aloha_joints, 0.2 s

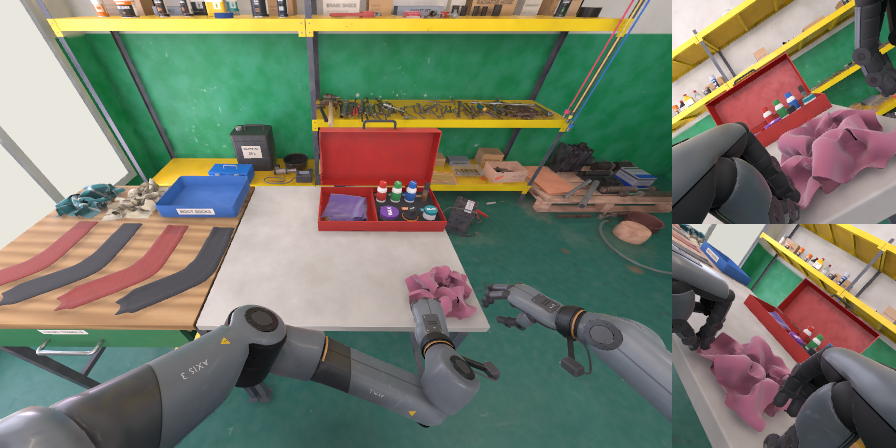R joints -33 61 10 119 90 -30 -37, 450 -395 886, 30 16 -94, 82 46 34, 27, tips 17 26 123, 26 69 124, 6 70 124, -13 40 66. L joints 56 -6 -103 73 -8 -88 123, 459 -232 849, 48 -11 -87, -88 -5 -47, 0, tips 16 -35 123, 23 -46 123, 6 -43 123, -13 -42 58. Torso joints 699. Base. Head 0 42. Camera 133 0 1460, 74 0 -67, 0 -100 0
[0.983, -0.096, -1.793, 1.281, -0.141, -1.531, 2.146, 0.00, 0.016, -0.035, 0.123, 0.023, -0.046, 0.123, 0.006, -0.043, 0.123, -0.013, -0.042, 0.058, -0.569, 1.072, 0.181, 2.078, 1.563, -0.519, -0.646, 0.29, 0.017, 0.026, 0.123, 0.026, 0.069, 0.124, 0.006, 0.070, 0.124, -0.013, 0.040, 0.066, 0.699, 0.000, 0.000, 0.000, 0.001, 0.734]

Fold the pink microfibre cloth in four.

[1.010, -0.016, -1.787, 1.384, -0.122, -1.470, 2.075, 0.00, 0.021, -0.065, 0.108, 0.022, -0.031, 0.116, 0.006, -0.032, 0.115, -0.013, -0.042, 0.058, -0.551, 1.126, 0.144, 2.083, 1.502, -0.515, -0.558, 0.28, 0.017, 0.024, 0.123, 0.026, 0.069, 0.124, 0.006, 0.070, 0.124, -0.013, 0.040, 0.067, 0.699, 0.000, 0.000, 0.000, -0.001, 0.734]
